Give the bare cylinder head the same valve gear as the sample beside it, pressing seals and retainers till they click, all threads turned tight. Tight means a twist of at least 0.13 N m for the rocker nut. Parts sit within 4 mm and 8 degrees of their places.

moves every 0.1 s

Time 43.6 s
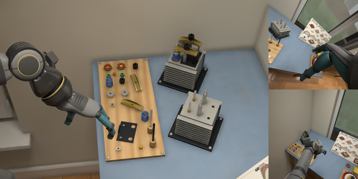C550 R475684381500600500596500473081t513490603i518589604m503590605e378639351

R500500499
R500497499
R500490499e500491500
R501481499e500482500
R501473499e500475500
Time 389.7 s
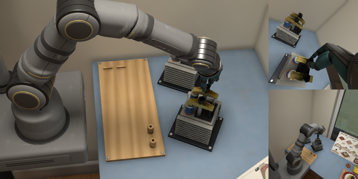C550 R551722442490599492575513564005t512527604i513552605m505538553e471636417

R499500498500563500500
R499500498500560500500
R499500498499558500500
R499500498499559500500
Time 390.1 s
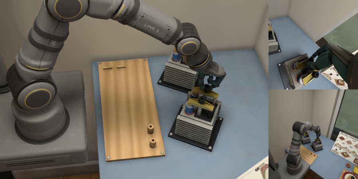C550 R551722442487599501599513496005t512527604i513552606m505538553e464633429

R499500498499561500500e494512551
R499500498498565500500
R499499498498567500500
R499499498498568500500
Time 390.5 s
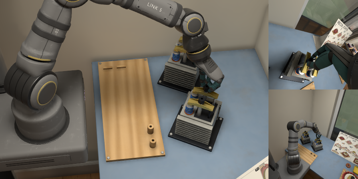C550 R551722442491599510566513426005t513527604i513552605m506538553e464639446

R499500499498567500500
R498500499499567500500
R498500499499567500500
R498500499500567500500
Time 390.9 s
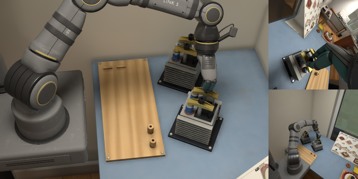C550 R551722442501599513500513401005t513527604i513551605m506538553e472651456

R499500500500567501500
R499500500500567501500
R499500500501567501500
R499499500501564500500
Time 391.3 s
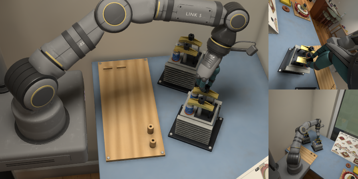C550 R551722442510599507420512441005t513527604i513551605m506538553e486665451

R499499499501546500500
hold
R499499499501507501500
R500499499
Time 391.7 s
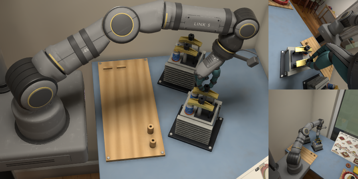C550 R550722442511599504406512468006t513526605i513551605m506538553e491668446

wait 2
Rt501511497i502489497
R500499499500499499500t500504499i500496499
R500499499500498499500t500499500i500501500
R500500499500494500500t500499500
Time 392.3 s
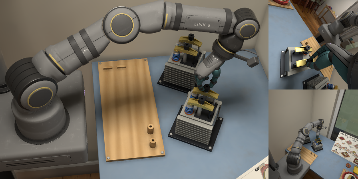C550 R551722442512599504406512467007t512525605i513552606m506538553e491668446

R500500499500477500500t500498500i500502500
R500500499500457500500t500498500i500502500
R500499499500442500500t500496500i500505500m500500501
R501499499500436500500m500498503
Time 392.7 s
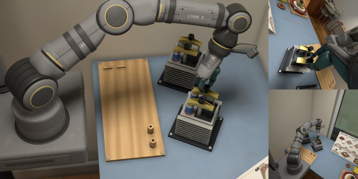C550 R551722442509599509428513432011t512523605i513555606m506538553e486664451

R501499498500434500500t500498500m500497505
R501499499499434499500i500501500m500499506
R500499499499434499500m500500505e460464504
R501499500500434499500m500501504
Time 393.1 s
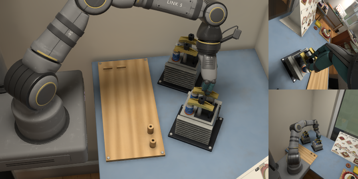C550 R551722442500599513500513401014t512521605i513558606m506536559e473652455

R501500500500433500500
R501500500500433500500
R500500500500434499500m500500501
R500500500500435499500
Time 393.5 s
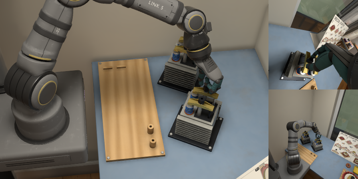C550 R551722442491599509565513426014t512521605i513558606m506536561e463639447

R500500500501436500500
R501499500501436500500
R501498500501438500500
R501498500501439499500
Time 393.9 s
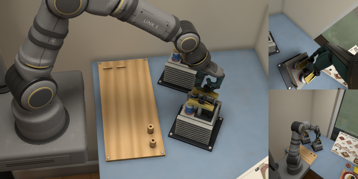C550 R550723442487599499599514504014t512521605i513558606m506536562e464633430

R501498500501439499500
R501498500502437500500
R501498501502435500500
R500499501502434501500
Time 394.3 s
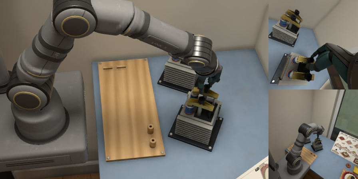C550 R550723442492599489568514572014t512521605i513558606m506536562e470636417

R500499501502434501500
R499499500502434501500
R499499499502434501500
R499500499501434501500
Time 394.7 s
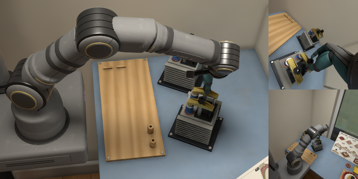C550 R551722442501599488493513599014t512521605i513558606m506536562e482645411

R499500498500434501500
R499500499500435501500
R499500499500451501500
R500500500500473500500
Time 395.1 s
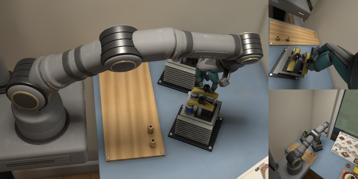C550 R551722442509599492426512566014t512521605i513558606m506536562e493659415

R500500499
hold
hold
Rt501502500i500498500
Rt500506500i500494500
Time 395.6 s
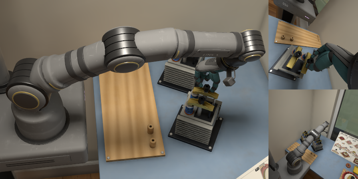C550 R551722442510599493421512560013t513521605i513557606m506536562e493660415

Ri500494500
Rt500505500i500493500
Rt500506500i500493500
Rt501504498i501494498
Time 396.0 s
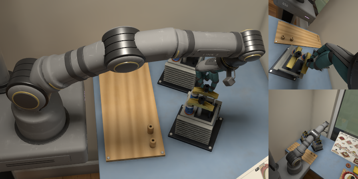C550 R551722442510599493421512560006t512526605i513552607m506536562e493660415

Rt501509497i502490496m500500498
Rt502514495i503486494m500500497
R500499499500501500500
R500499500500516500500t501514496i502486495m500500497
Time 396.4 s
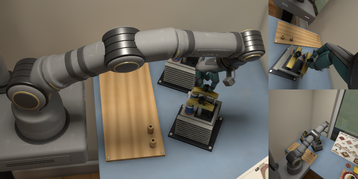C550 R551722442510599493422512561005t513526604i514551605m506536559e493660415

R500499500500538500500m500500497
R500499500500557500500
R501499500500564500500e470462491
R501499500500566500500m500500497
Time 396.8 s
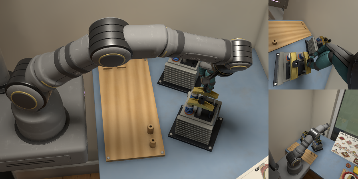C550 R551722442503599488476513596005t512526604i513551605m506536556e487650411

R501499500501566500500
R501499499501566500500
R501499499500566500500
R501500498500566500500t503514495m500501499
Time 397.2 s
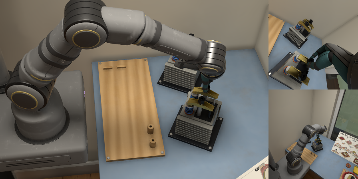C550 R551722442493599489554513583005t511527604i513551605m506536554e475639414

R501500498500566500500
R500500498500564499500
R500500498499561500500
R499500498499559500500
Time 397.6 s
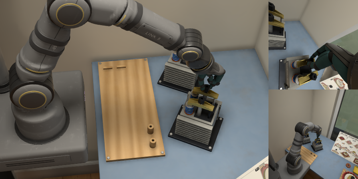C550 R551723442487599498597513521005t512528604i513552606m506537553e466633424

R499500498500558500500t503512496m500501499
R499500498499560500500
R499499498499562500500
R499499498498565500500e503523551
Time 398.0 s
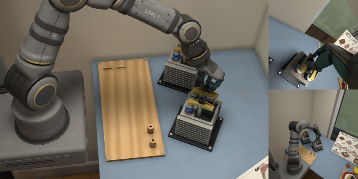C550 R551723442489599508585514450005t514528604i513552606m506538552e463635439

R499499498498566500500
R499499499498566500500
R498499499498566501500
R498499499499565501500
